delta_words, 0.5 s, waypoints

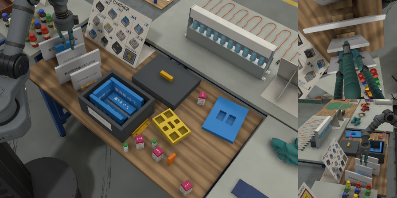R -406 1174 1213, 0 100 -1, -38 -1 -93, 35. Base. Camera 1345, 1 81 59, 100 -2 0

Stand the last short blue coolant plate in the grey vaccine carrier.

R left 59 down 2 away 79 tipaway 1 cw 3 B500500500
